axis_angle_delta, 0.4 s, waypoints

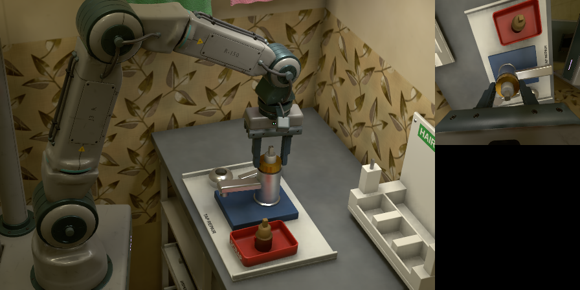R 470 144 973, 0 1 -100, -99 -14 0, 48. Camera 268 -1086 1853, 6 82 -56, 100 -5 3

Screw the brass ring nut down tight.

position: 0.0 0.0 0.0; rotation: -0.01 0.01 -1.00 39.9; gripper: 3.9
